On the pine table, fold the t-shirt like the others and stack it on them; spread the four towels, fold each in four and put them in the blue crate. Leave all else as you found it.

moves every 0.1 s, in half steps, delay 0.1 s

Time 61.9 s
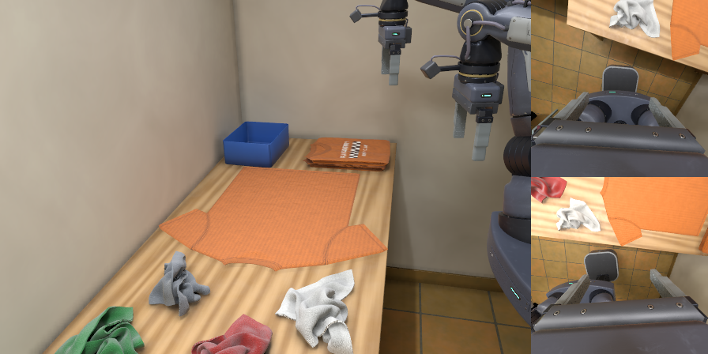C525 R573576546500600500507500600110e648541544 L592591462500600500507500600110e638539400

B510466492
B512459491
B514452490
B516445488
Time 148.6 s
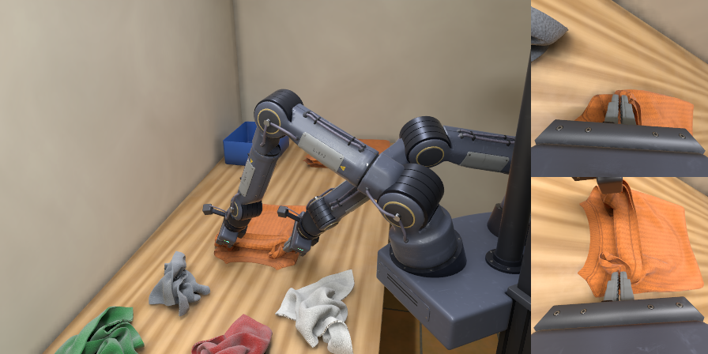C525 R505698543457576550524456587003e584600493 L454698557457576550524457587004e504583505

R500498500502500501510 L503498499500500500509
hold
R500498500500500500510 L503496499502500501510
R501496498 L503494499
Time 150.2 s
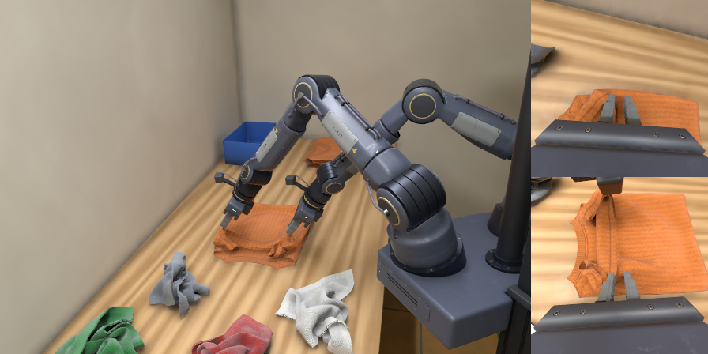C525 R508691557450583523527490596016e592587530 L458691571450583523527490596016e529581530

R506540516488500504500 L507540514488500504500
R503544502489500502500 L503544502488500504500
R500542496489500502500 L502540497489500502500
R497526479 L499524480493500503500
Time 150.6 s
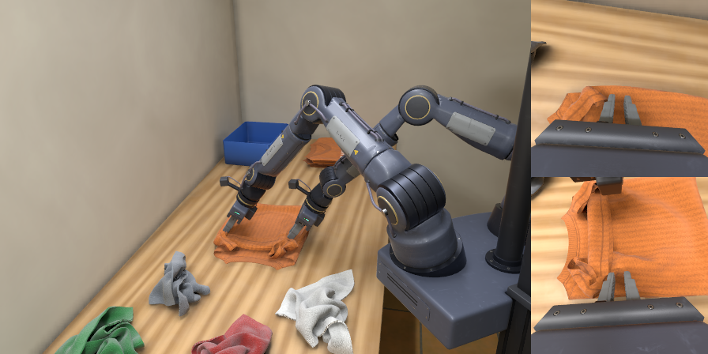C525 R509700559448584516527499596016e593594539 L458700573448584516527499596016e533591537

R493510460 L492510461
R489498447 L489500450
R490500449 L487498446
R489500450 L487498449
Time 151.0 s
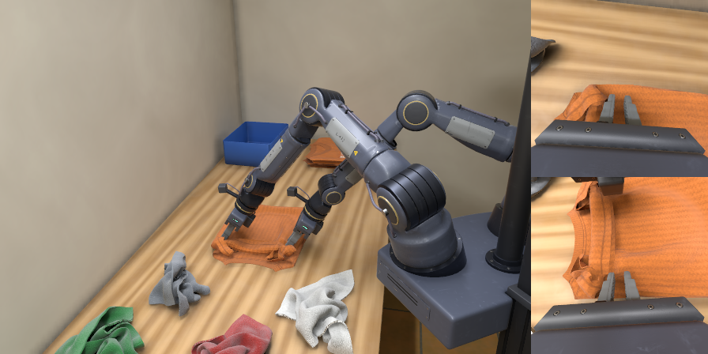C525 R506701549448584515527499596016e590594532 L456702563447584515527500596016e530590536

R489500450 L487498449
R489500450 L489500450
R489502450 L489500450
R487500449 L489500450
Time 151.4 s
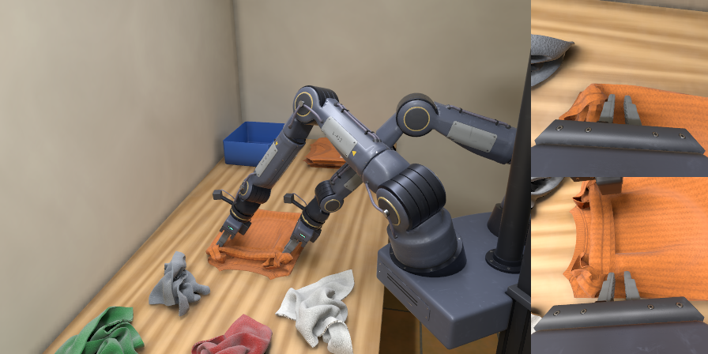C525 R504702540448584515527499596016e587595523 L453702555447584515527500596016e526588532

R489500450 L489500450
R490502449 L487500449
R489500450499500502506 L489498450500500500506
R491488459 L491488459
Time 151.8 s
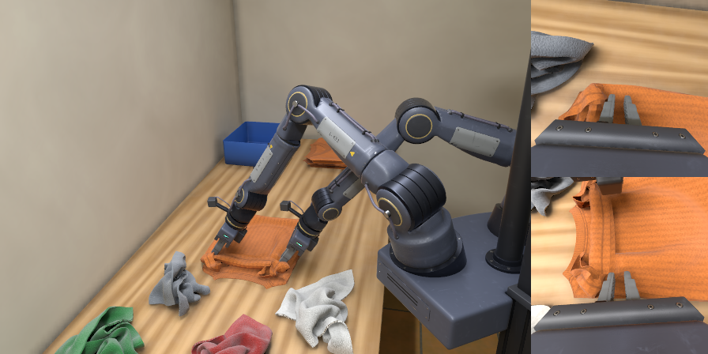C525 R501702531448584515527500596016e585596514 L450702545447584515527500596016e522586527

R493476470500500500510 L494476468500500500510
R497462482 L497462482
R498452489500500500512 L499454490500500500513
R500452496 L500452496
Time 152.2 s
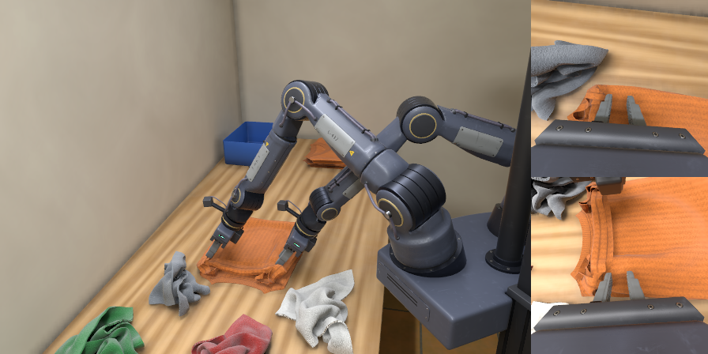C525 R499696526448584515528500596029e586591511 L449696540448584515527500596029e520579522

R502460497 L501460498
R504472498 L503470499
R501478498 L503476499
R503488499 L503486499
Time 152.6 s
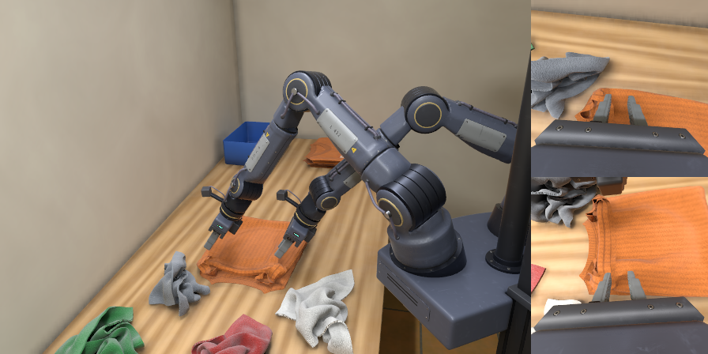C525 R499689526448584515527500596029e588587512 L449689540448584515527500596029e522574519

hold
hold
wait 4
R501498498500500500503 L502498497500500500503
R497500498
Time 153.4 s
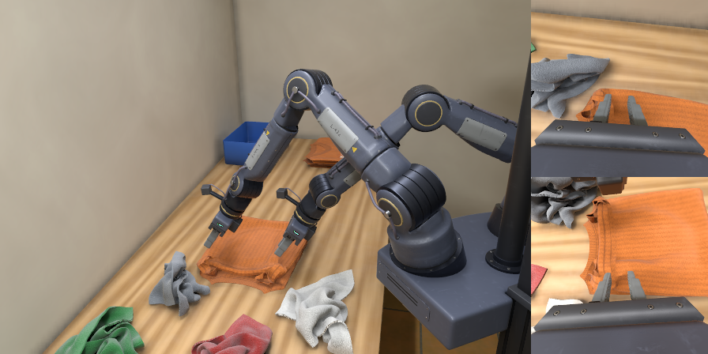C525 R499689526448584515527500596029e588586512 L449689540448584515527500596029e522574519

R492502497500500500504 L502500494500500500504
R487504494 L502502489
R484504492499500502503 L501506487500500500503
R480508490 L503508485
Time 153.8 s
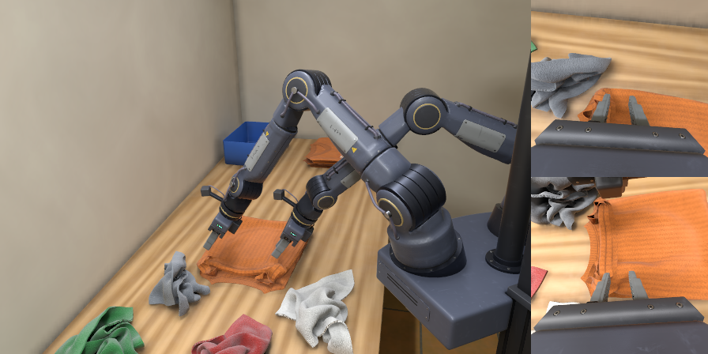C525 R497690525448584515527500596036e587589512 L449690538448584515527500596036e521574518

R479512491500500500504 L503512485500500500504
R481518493 L503518485
R487522494 L502522489
R493526496 L503526492
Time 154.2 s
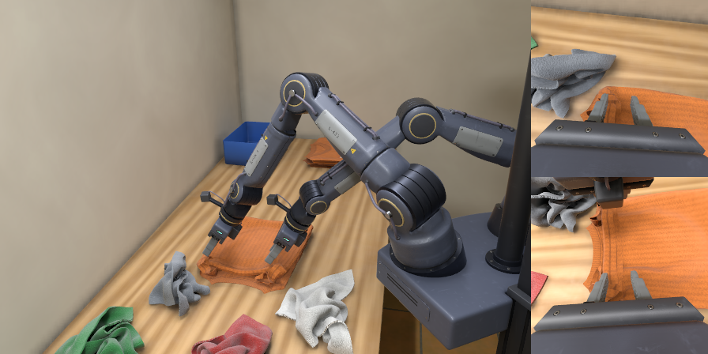C525 R492694523448584515528500596040e585595512 L449694536448584515527500596040e519577519

R497526498 L500524496
R498522499 L502524497
R501520498 L501520498
R503514499 L501514498
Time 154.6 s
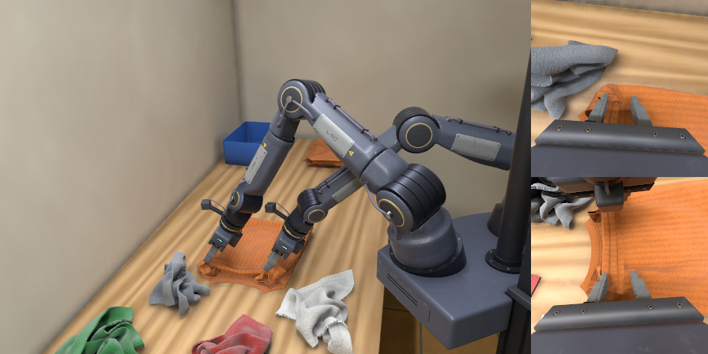C525 R492699523448584515528500596040e583600511 L449699535448584515527500596040e518581521

R503510499 L503508499
L503504499
L503500499
hold
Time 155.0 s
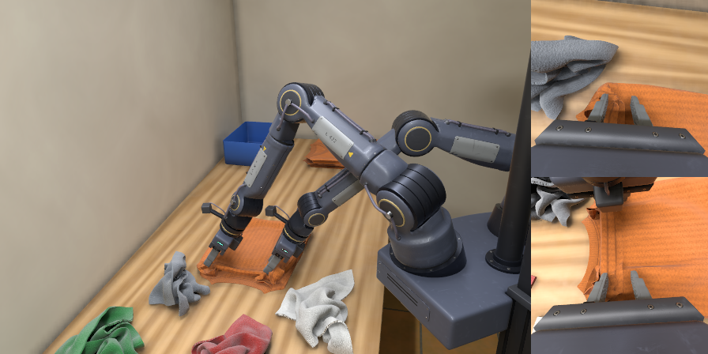C525 R492700523448584515528500596040e583601511 L449701535448584515527500596040e518583522

hold
R501498498500498500494 L503498499500500500494
hold
R503500499
hold
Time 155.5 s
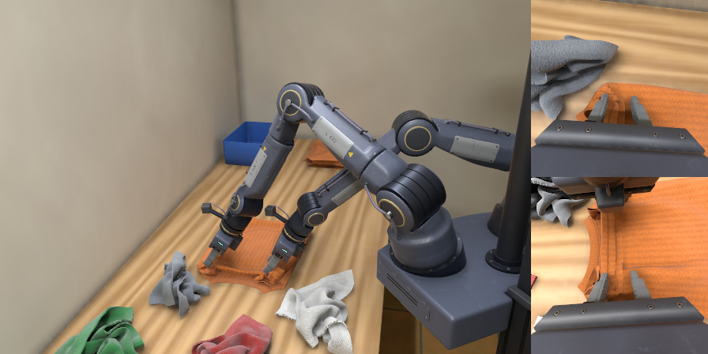C525 R491701523448584514527500596034e583601512 L449701535448584515527500596034e518582522

hold
hold
R501498498500502500495 L501498498500500500495
R502498497 L502498497
R500498496500500500495 L500496496500500500495
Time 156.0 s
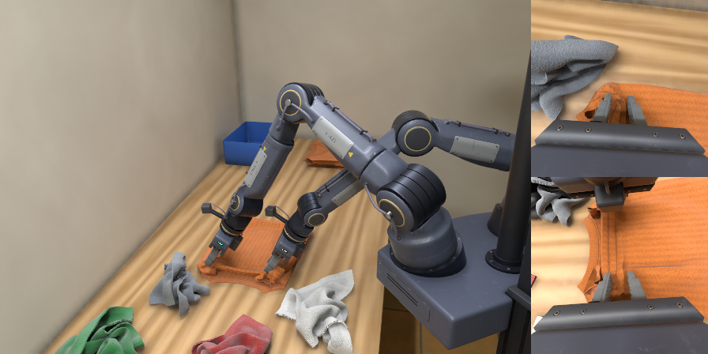C525 R491701523448584515527500596029e583602511 L449701535448584515527500596029e517582522

R502498494 L500496496
R502498494502500501495 L500498496499500502495
L502498494
R500498496500500500494 L503498495502500501495
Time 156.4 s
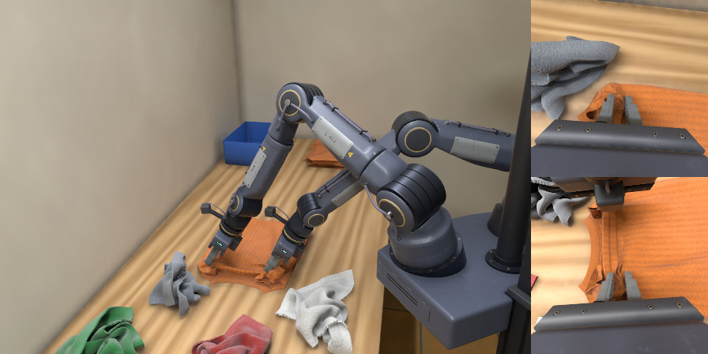C525 R491701522448584515527499596020e583601510 L448701534448584514527501596019e518583522

R500498496 L500498496
R502498494500500500496 L500498496500500500495
L500498496
R500498496499500502495 L502498494500500500495
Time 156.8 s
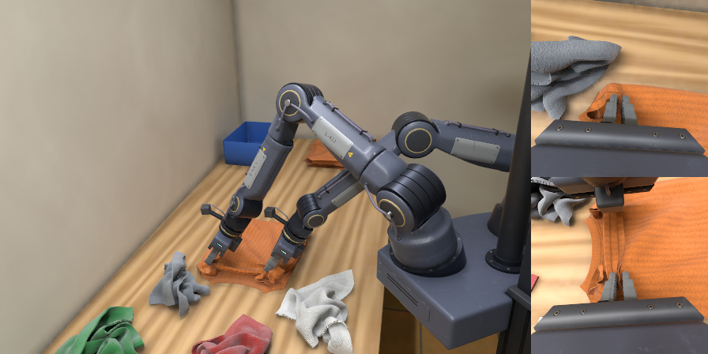C525 R491700522448584515527499596011e583602510 L448701533448584515527500596009e517582521

R500498496499500502495 L502498494
R502500494 L502498494
L502498494
R503500495
